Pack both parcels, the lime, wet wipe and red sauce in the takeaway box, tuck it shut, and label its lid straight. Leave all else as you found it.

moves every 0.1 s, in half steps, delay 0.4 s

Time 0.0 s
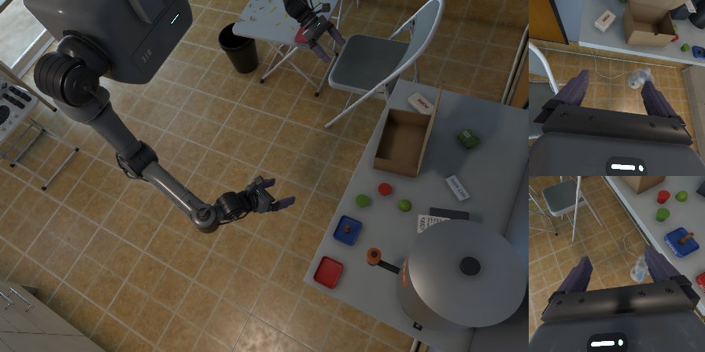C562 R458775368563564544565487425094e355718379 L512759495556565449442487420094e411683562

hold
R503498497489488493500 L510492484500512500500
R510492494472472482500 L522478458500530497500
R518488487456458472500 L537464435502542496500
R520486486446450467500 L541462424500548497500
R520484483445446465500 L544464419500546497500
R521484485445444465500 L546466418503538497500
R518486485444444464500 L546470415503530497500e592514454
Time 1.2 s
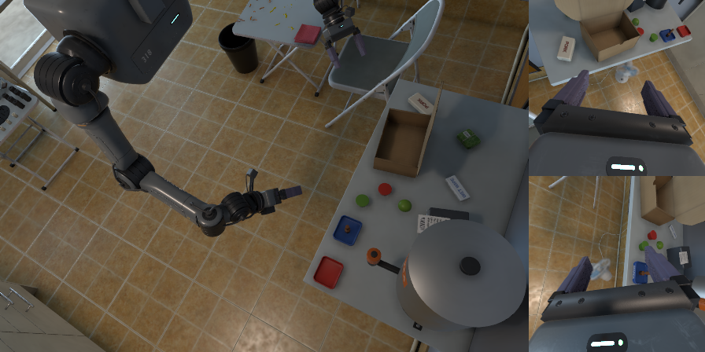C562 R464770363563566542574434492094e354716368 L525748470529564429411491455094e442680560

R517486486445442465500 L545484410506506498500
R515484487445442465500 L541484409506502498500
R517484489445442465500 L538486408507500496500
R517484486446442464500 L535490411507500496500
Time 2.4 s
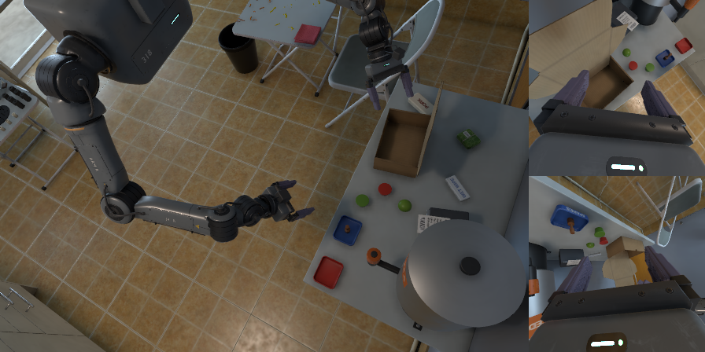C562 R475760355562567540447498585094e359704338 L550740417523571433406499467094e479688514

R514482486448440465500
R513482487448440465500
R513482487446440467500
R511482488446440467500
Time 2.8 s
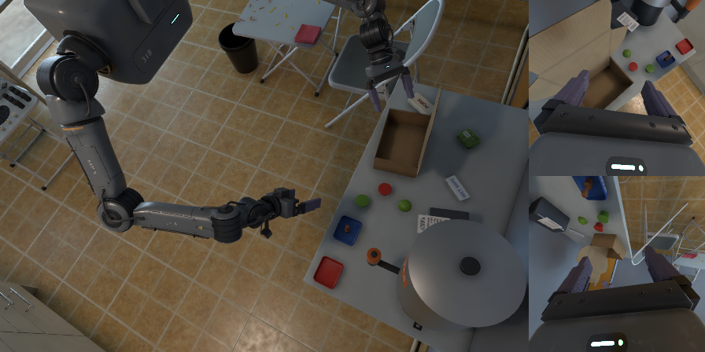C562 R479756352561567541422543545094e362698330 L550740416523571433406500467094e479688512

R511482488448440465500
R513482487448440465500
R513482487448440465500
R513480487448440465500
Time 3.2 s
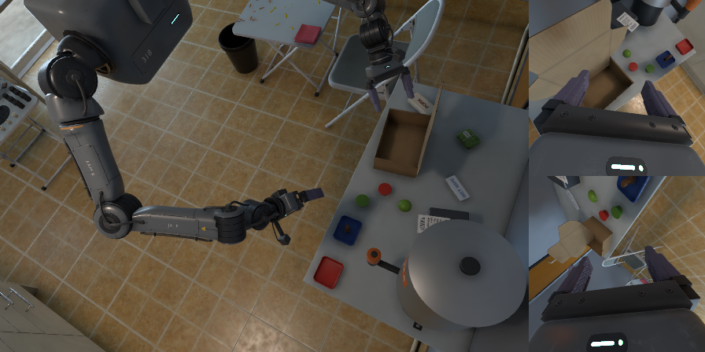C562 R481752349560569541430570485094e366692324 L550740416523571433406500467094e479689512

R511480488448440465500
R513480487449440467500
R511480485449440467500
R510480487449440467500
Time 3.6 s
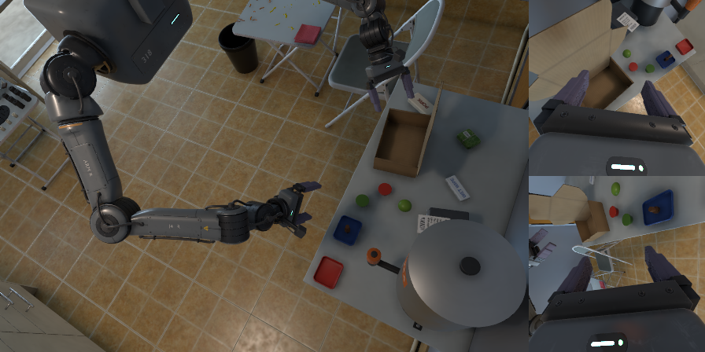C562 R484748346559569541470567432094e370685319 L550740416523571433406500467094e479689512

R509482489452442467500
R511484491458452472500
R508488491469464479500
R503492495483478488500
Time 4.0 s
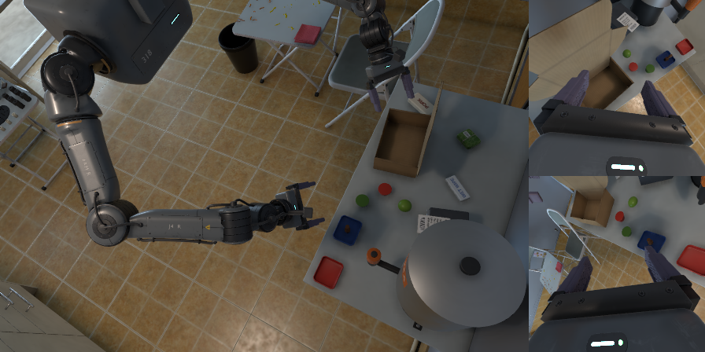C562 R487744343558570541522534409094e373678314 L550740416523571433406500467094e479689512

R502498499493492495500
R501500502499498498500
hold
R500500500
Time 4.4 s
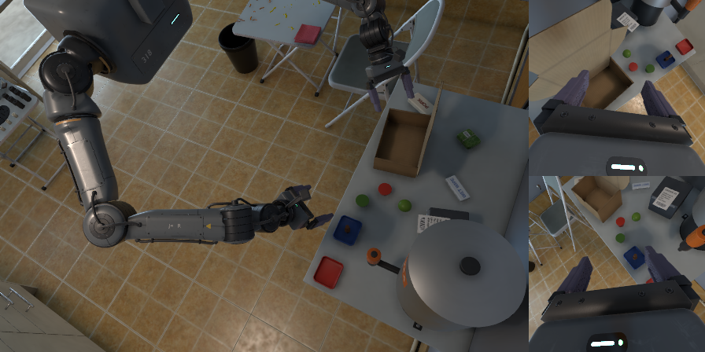C562 R489741341558571540555502417094e375673312 L550740416523571433406500467094e479689512

B504503504
B515509516
B528517530
B538524541
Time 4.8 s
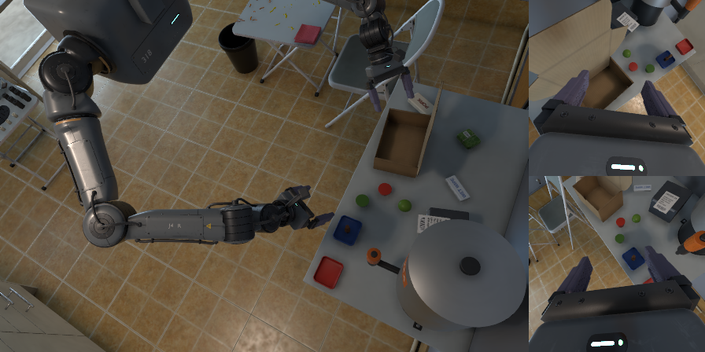C562 R489740341558570540557500418094e376673312 L550740416523571433406500467094e479689512

B543528546
B542528546
B536524540
B526517529
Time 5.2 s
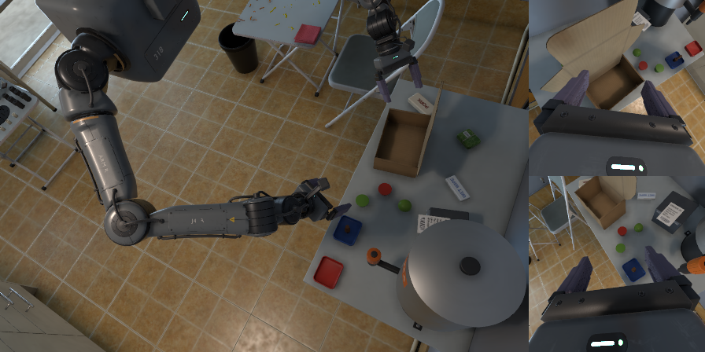C562 R505740349556570544562500422094e389673312 L561740427528571435408500461094e483689517

L496504498500500500500 B512508514
L495504497
hold
hold
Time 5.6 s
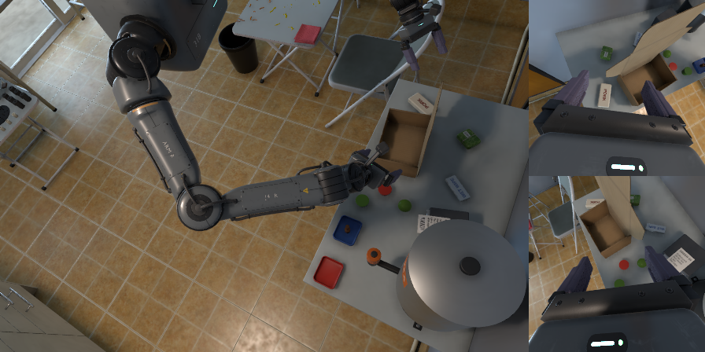C562 R538740369549570551572500431094e429673317 L584740455536571439414500449094e493688533

hold
hold
hold
L500502500
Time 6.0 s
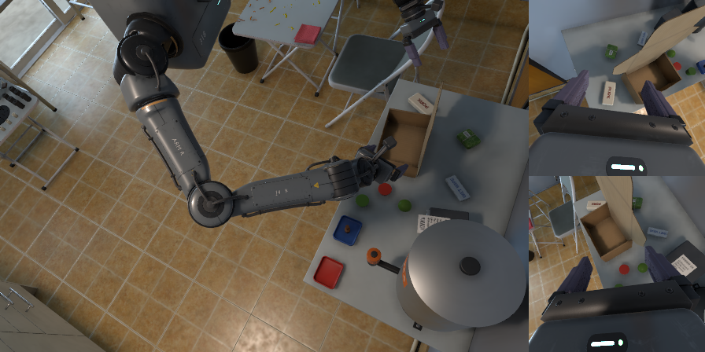C562 R540741371548571552573500431094e435673319 L584741457537571439415500448094e495689536

R500508500e500508500 L500508500e500508500
R500518500e500518500 L500518500e500518500
R498530501e500530500 L500530500e500530500
R500538500e500538500 L500538500e500538500
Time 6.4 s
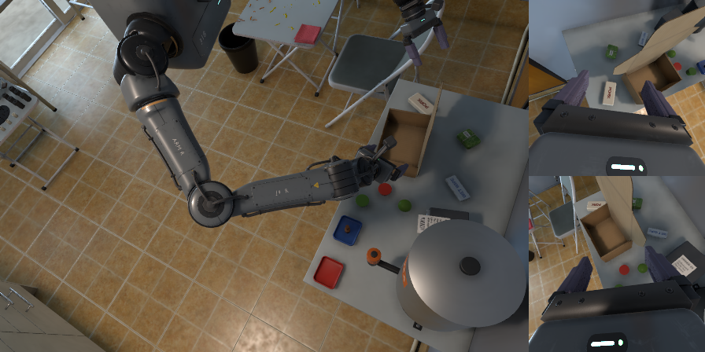C562 R540740371549570552573500431094e435673319 L585740457537571440415500448094e495689536

R500548500e501544502 L500546500e499542498
R500550500e501544502 L500548500e499542498
R500546500e501542502 L500546500e499542498
R502540499e500540500 L499542498e500540500
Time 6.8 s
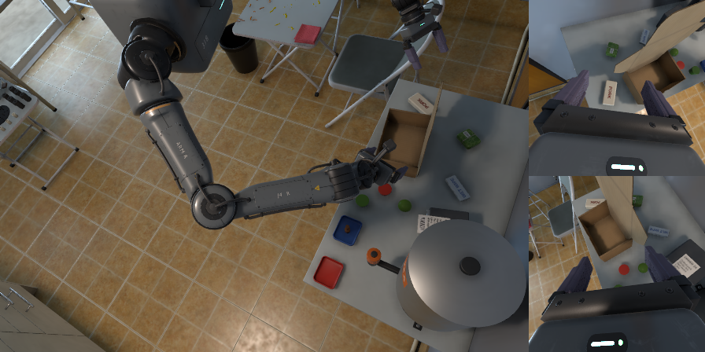C562 R540746371549571552573500431094e435677319 L585746457537571440415500448094e495692536

R502536499e499538498 L499538498e501538502
R500538500e499540498 L500536500e500540500
R500540500e500540500 L500540500e500542500
R500542500e500542500 L500542500e500542500
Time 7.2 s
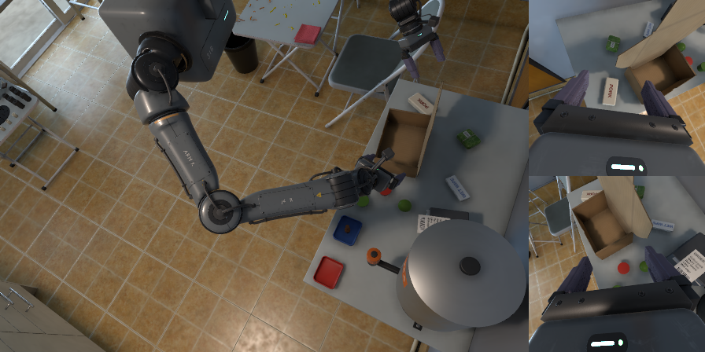C562 R540756371549570552573500431094e436686319 L585756457537571440415500448094e495702536

R500540500e500542500 L500540500e500542500
R500540500e499542498 L500540500e500540500
R499540498e499540498 L500540500e500540500
R499542498e500540500 L501540502e500540500
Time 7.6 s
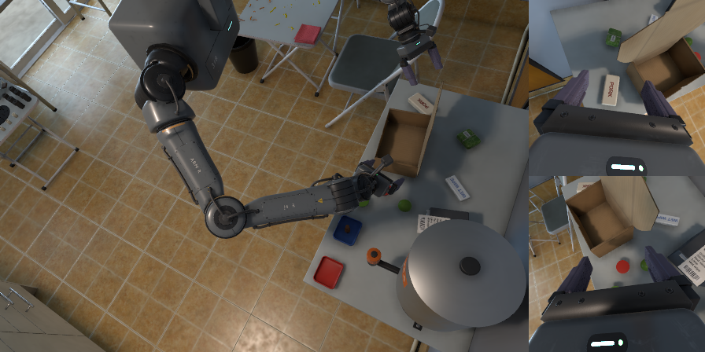C562 R540765371549570552573500431094e436695319 L585765457537571440415500448094e495711536

R500540500e500540500 L500542500e500540500
R501538502e500540500 L500540500e500540500
R500538500e500540500 L500538500e500540500
R500538500e500540500 L500538500e500540500
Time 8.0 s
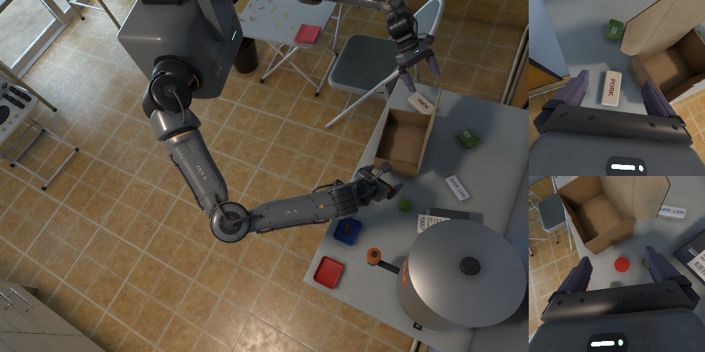C562 R540774371549571552573500431094e436705319 L585774457537571440415500448094e495720536

R500534500e499538498 L500532500e501538502
R500522500e499530496 L500522500e501532504
R500510500
L500502500
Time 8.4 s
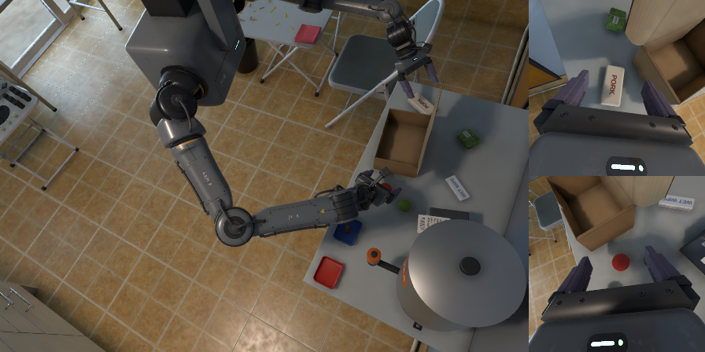C562 R540783371549570552573500431094e436714319 L585783457537571440415500448094e495729536

hold
hold
R500502500 L500502500
R500502500500500500496
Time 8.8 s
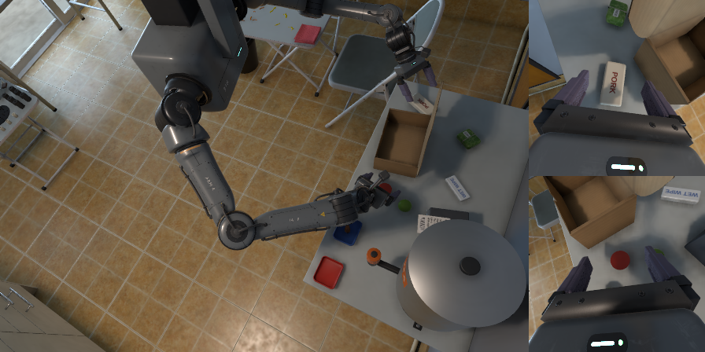C562 R540787371549570552573500431094e435720319 L585787457537571440415500448094e495736537

R505516503
R509538508
R511550509500500500496
R512550511
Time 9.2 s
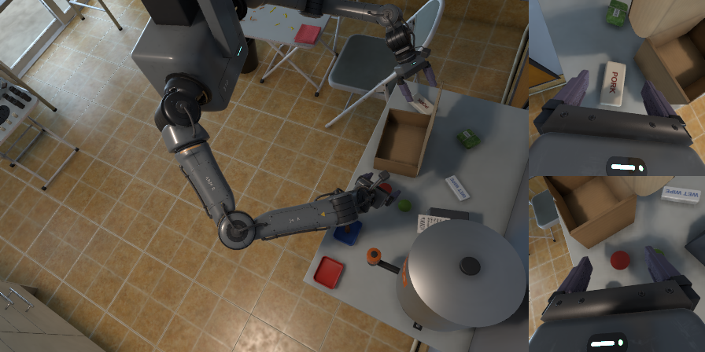C562 R540787371549570552573500431094e435720319 L585787457537571440415500448094e495735537

R509542508500500500496
R507532505 L500502500500500500496
R504518502498500501496 L503516495
L508538488
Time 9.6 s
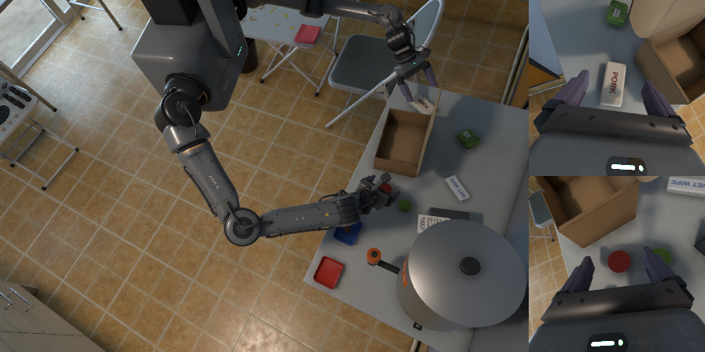C562 R542796373548571552573500432086e438723322 L585787457537571440415500448094e495735536

R500500500499502498496 L510550484
L510552484500500500496
R500502500500500500496 L508542488500500500496
R502500499 L508530491500500500496
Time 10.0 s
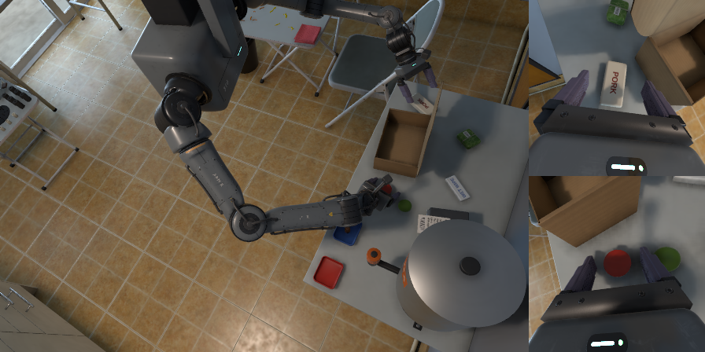C562 R543802374548571552573500432078e441725325 L586790457537571440415500448094e495736536

R500498500500500500496 L505518496502500499496
L500506497502500499496
R498502501500500500496 L498502501500500500496
L501500502500500500496
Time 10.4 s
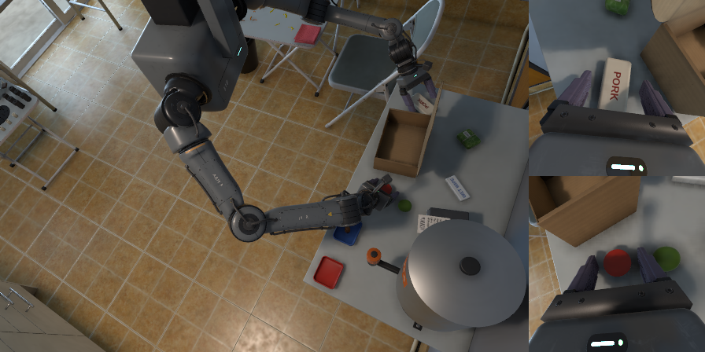C562 R543802374549571551573500431070e440726325 L588800453536571439415500448084e497737530

R502500499500500500496 L501500502500500500496
L500500500500500500496
R500500500500500500496 L498500501500500500496
L500500500500500500496
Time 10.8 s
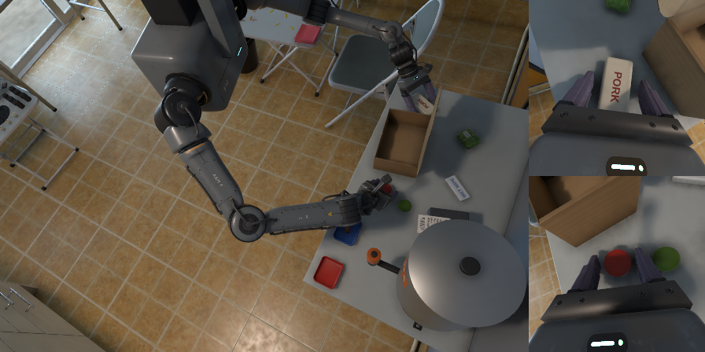C562 R543802374549571551573500431062e440725325 L588802453537571440414500448076e497737528

R498500501500500500496 L500500500500500500496
R500500500 L499500498500500500496
R500500500500500500496 L500500500500500500496
R500500500 L500500500500500500496
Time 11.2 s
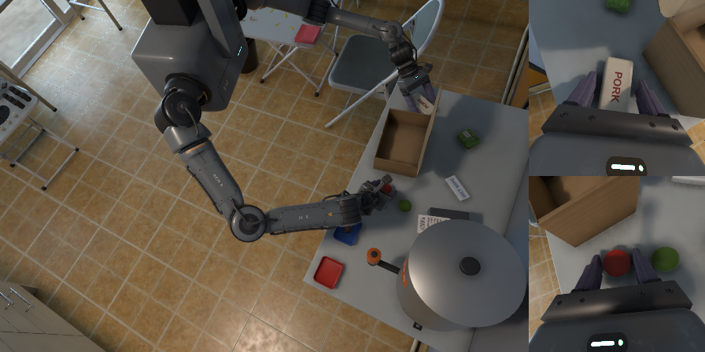C562 R543801374549571551573500431054e440725325 L588801453537571440414500448068e497737528

R500500500500500500496 L500500500500500500496
L500502500500500500496
R500500500500500500496 L500500500500500500496
L500500500500500500496
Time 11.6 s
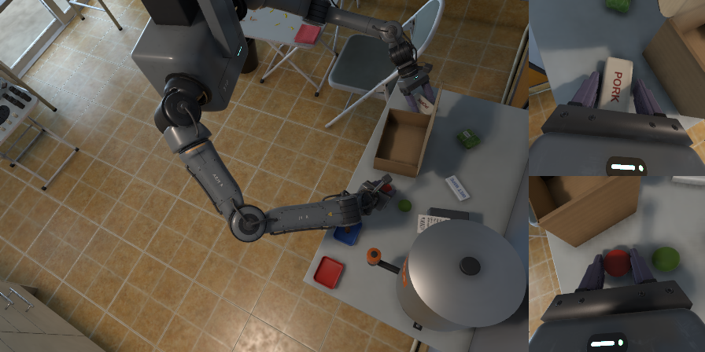C562 R543801374549571551573500431046e440725325 L588801453537571440414500448060e497737528

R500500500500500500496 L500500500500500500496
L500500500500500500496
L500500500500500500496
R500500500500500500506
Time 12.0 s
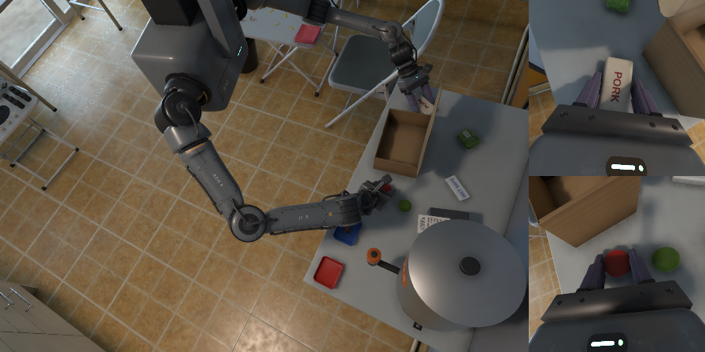C562 R543801374549571551573500431043e440725325 L588801453537571440414500448052e497737528

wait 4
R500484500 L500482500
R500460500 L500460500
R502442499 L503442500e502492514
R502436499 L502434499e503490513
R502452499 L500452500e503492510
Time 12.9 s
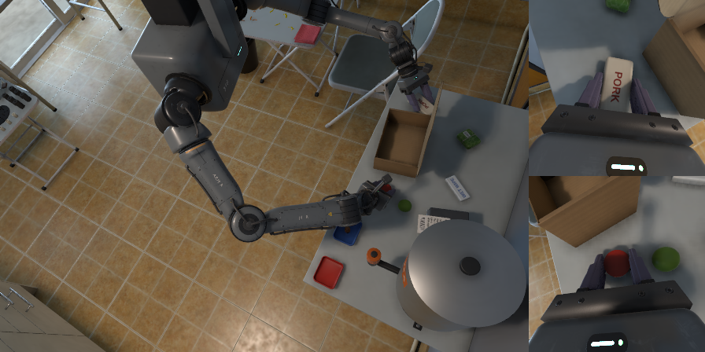C562 R543801374549571551573500431043e440725325 L588801453537571440414500448050e497737528

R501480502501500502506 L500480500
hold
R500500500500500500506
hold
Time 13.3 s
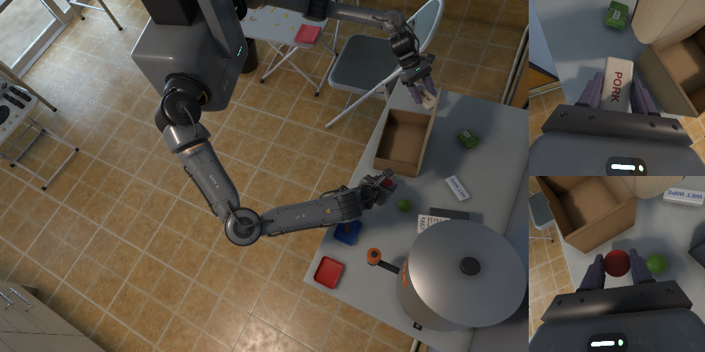C562 R543789374549571551573499431044e439721321 L588789453537571440415500448050e497735531

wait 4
R511480517500502500500
R524458538500506500500
R536448556498508501500
R541454568498506501500
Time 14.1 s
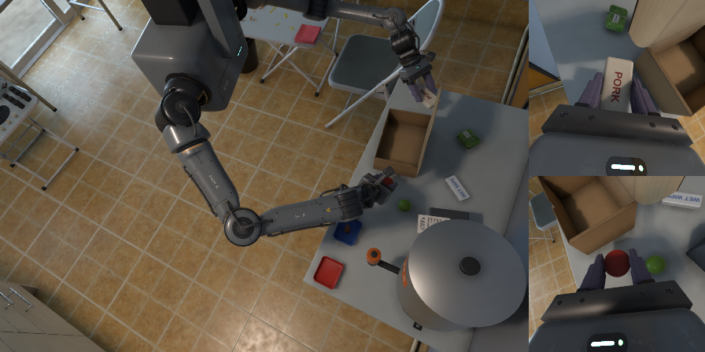C562 R543788374548571551572500431043e439720321 L588788453537571440414500448050e498735532

R543472579498502501500
R542494585
R542512588
R541522586
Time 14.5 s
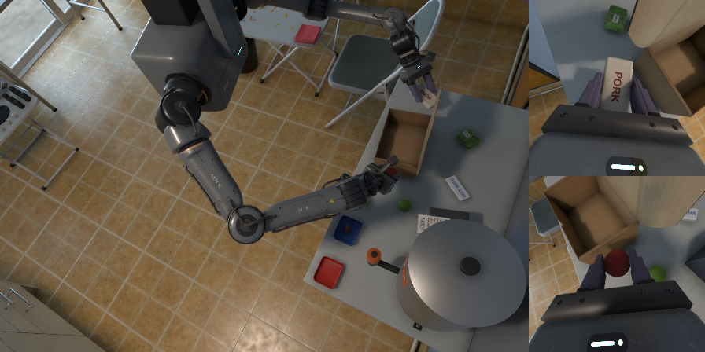C562 R548780381550571549570500428043e443719323 L588788453537571440414500448050e498735532

R538532583500504500500
R538538580500508500500
R543544573499510498500
R545548567500510497500
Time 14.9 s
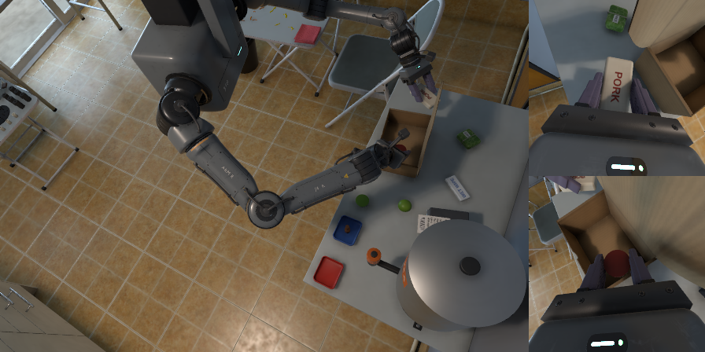C562 R557778399550572548569500428043e456721334 L588788453537571440414500448050e498735532

R543552555
R536554540502504499500
R526546522500504497500
R512538508500502497512
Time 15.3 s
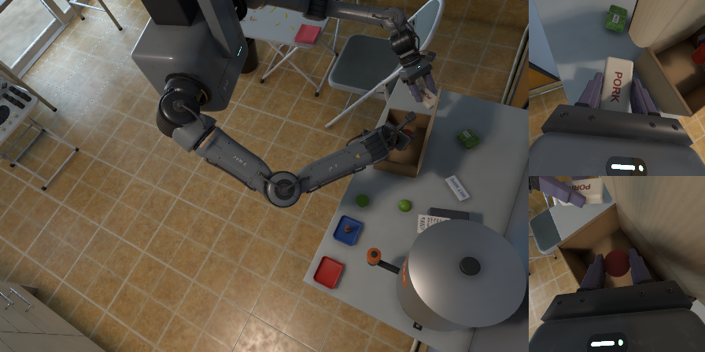C562 R566786417552572546566500425043e465725349 L588788453537571440414500448050e498735532

R503522500
R500508497
hold
hold
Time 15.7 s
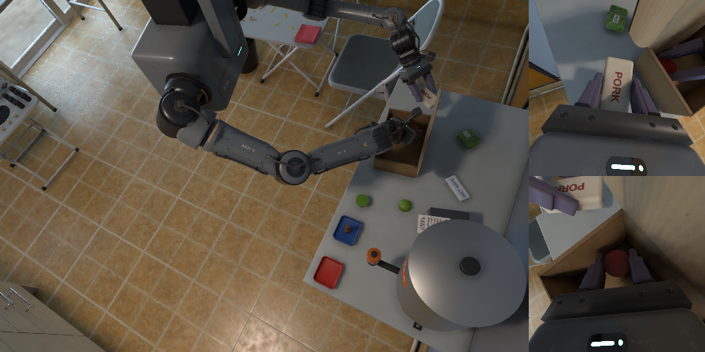C562 R574797427555571544563500422043e471727365 L588788453537571440414500448050e498735532

hold
R489472491498502501500 L476476496496512498500
R478444480498506504506 L451450491491524495500
R460440458497512505500e468502428 L434446471489534496500
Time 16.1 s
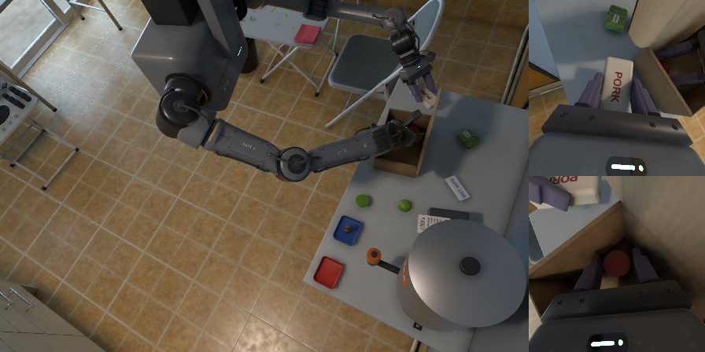C562 R575800427555571544563500422055e471728367 L588788453537571440414500448050e498735532

R443448441494516508500 L428452445487542497500
R437454425495526509500 L435464422490544498500
R446456417495536509500 L446480404494544499500
R464460410496548508500 L462494399500538500500
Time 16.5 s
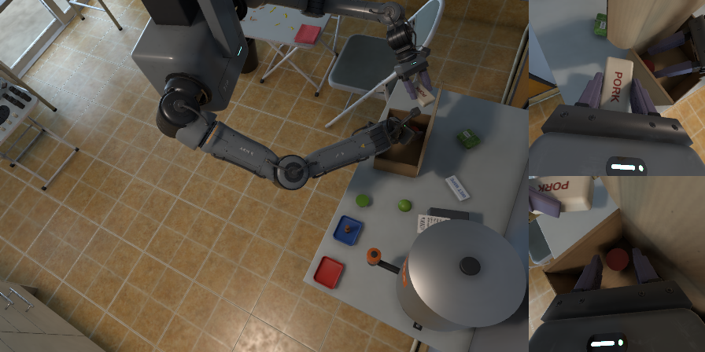C562 R571792424555572542560500420055e469727360 L581781451531567433409500459050e496735536

R479462406498556504500 L474506400503532500500
R479476400502552499500 L482522403507524499500e536480402
R474494394501542494500 L484540409512518498500e528482399
R476508390500536497500 L477562423513514500500
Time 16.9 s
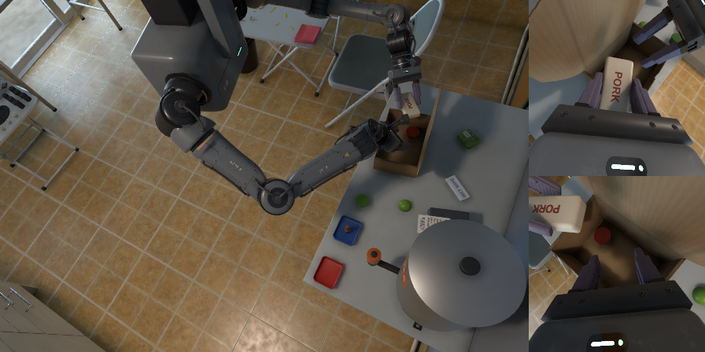C562 R559782407558577525540500408061e459727343 L568775433507563423400500490050e501732531

R485512395502532499500 L471574443513514500500
R497516409500526500500 L471564465507522499500
R501520421500522503500 L471548477502532499500e516454422
R505522434500520503500 L476538486500530500500e514442408
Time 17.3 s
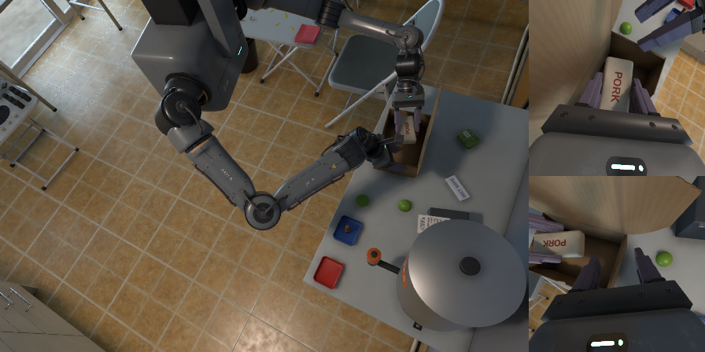C562 R554778384565576503505500400061e450727334 L563781412494568427400500508050e509728510

R507526452500516503500 L489530496500520500500e502452412
R507528468500512503500 L494530499500512500500e490470422
R505524481501508502500 L500522503500508500512e487486443
R502512490 L503508503e492496478
